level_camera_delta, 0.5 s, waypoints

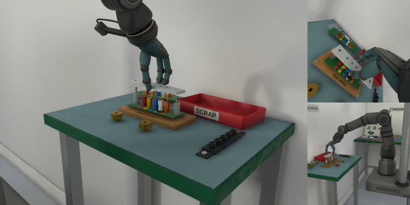R 3 127 603, 0 100 0, 67 0 74, 25, tips 13 20 105, 20 58 105, 5 58 105. Base. Camera 206, 0 27 96, 100 0 0

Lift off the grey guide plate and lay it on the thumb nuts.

R455522449500500500485t501513497i499494499m500493498 B500500500
